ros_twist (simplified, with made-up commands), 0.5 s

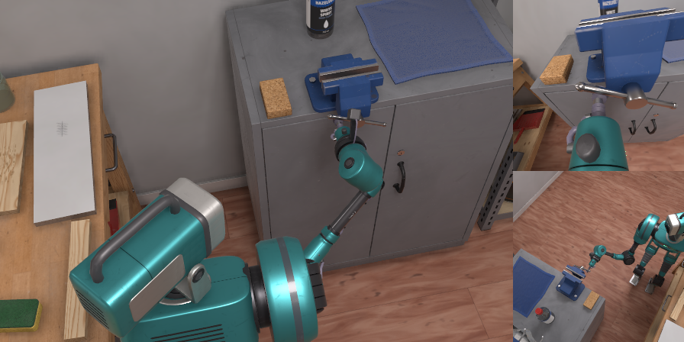R 529 -391 958, 98 0 -18, 2 -99 12, 40. Camera -401 -102 2069, 59 -6 -80, -18 -98 -6

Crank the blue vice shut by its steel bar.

twist: {linear: {x: 0.004, y: -0.185, z: 0.021}, angular: {x: 0.00, y: 0.00, z: 0.00}}
gripper: {position: 0.040}
